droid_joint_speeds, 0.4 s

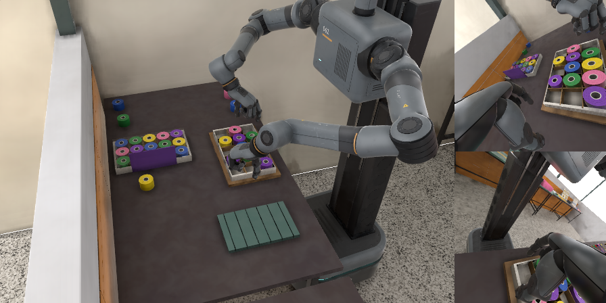R joints 22 64 -37 126 99 -83 -77, 361 -168 74, 1 0 -100, -64 77 0, 41, tips 17 7 124, 27 85 125, 6 44 74, -13 40 66. L joints 51 78 -74 127 58 -35 22, 498 138 104, 0 1 -100, -64 77 0, 41, tips 17 -7 123, 27 -85 125, 6 -44 75, -13 -40 67. Torso joints 660. Base. Camera 864 1023 997, -25 -72 -65, -94 34 -1

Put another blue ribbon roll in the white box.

[-0.52, 0.64, 0.46, -0.16, 0.42, -0.01, -0.79, 0.57, 0.000, 0.000, 0.000, 0.000, 0.000, 0.000, 0.000, 0.000, 0.000, 0.000, 0.000, 0.000, 0.00, 0.00, 0.00, 0.00, 0.00, 0.00, 0.00, 0.58, 0.000, 0.000, 0.000, 0.000, 0.000, 0.000, 0.000, 0.000, 0.000, 0.000, 0.000, 0.000, 0.000, 0.000, 0.000, 0.000]
